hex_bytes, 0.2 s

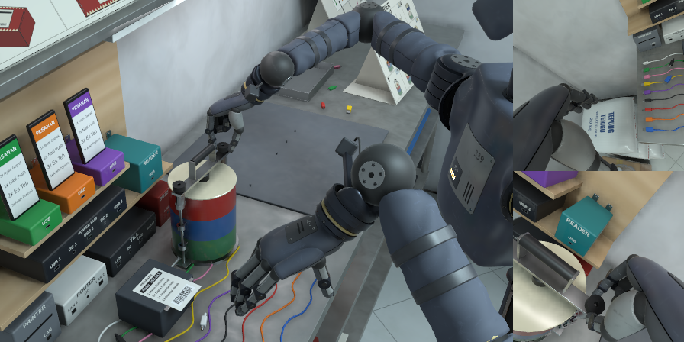R -64 747 1205, -7 99 -12, -94 -2 33, 11, tips 13 28 124, 16 63 126, 7 45 62, -10 43 56, -22 42 51. L 48 599 597, 0 100 0, 100 0 9, 96, tips 15 12 123, 21 -106 124, 4 -106 125, -13 -107 122, -28 -104 102. Base. Camera 973, 1 56 83, 100 -2 0

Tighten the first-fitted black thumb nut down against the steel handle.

80080180180D80C9FFFFF800800800800800800800800800800800800800800800800800800800800800000800800800800800800800800800800800800800800800800800800
